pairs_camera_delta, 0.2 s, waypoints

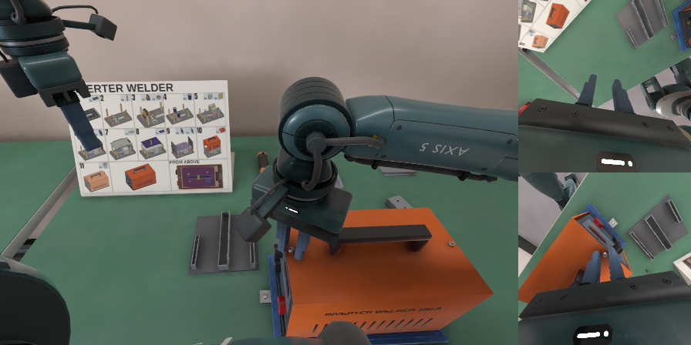R 49 109 358, 0 76 65, -88 -32 37, 16. L -262 -55 366, 0 76 65, 68 48 -56, 30. Base. Head 17 41. Camera 1296, 0 -75 -66

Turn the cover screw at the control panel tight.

R: rotation rx=+0.0 ry=-21.4 rz=-18.0 | base forward=+0 left=+0 turn_left=+0.0
